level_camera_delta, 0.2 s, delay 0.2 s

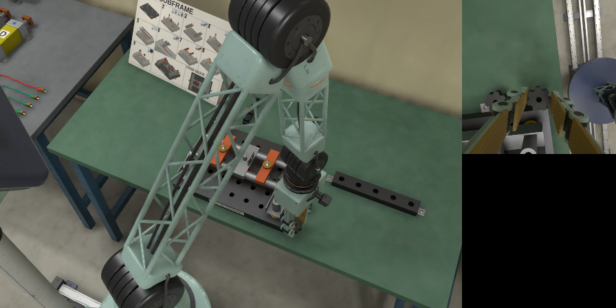R 134 1305 667, 1 100 0, -67 0 -75, 44. Base. Camera 1368, -3 82 57, 100 4 0

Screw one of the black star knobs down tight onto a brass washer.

R491414524500478501488 B500500500
